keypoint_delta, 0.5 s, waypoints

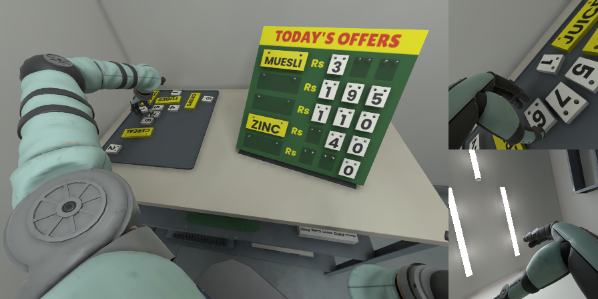R 223 167 12, -25 -88 39, 73 -44 -52, 81, tips 13 -10 103, 18 89 104, 3 90 105. L -384 437 606, -2 100 0, 97 2 -24, 41, tips 13 -12 105, 18 -65 106, 3 -66 105. Base. Head 39 42. Camera 482, -8 75 65, 99 10 0

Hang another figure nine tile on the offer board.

R500500500500500500500500500t500500500i500500500m500500500 L487508499506499504505501498t500500500i500500500m501500500 B500500500
